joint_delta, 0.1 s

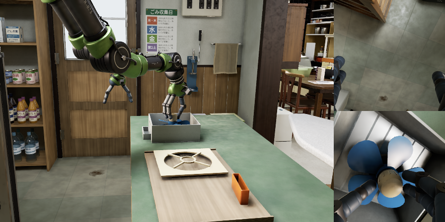R joints -34 30 60 -7 -62 -166, 576 108 89, -18 -8 -98, -91 -37 19, 38, tips 0 -28 145, 12 27 146, -12 27 147. L joints 41 32 52 -27 -114 -45, 442 594 68, 0 0 -100, -100 0 0, 126, tips 0 75 145, 12 -74 147, -12 -74 147. Torso joints 719. Base. Camera 65 -1089 427, 36 90 -24, 93 -37 2

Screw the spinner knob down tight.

R501500501513500474499t500501500i500499500m500500500 B500500500
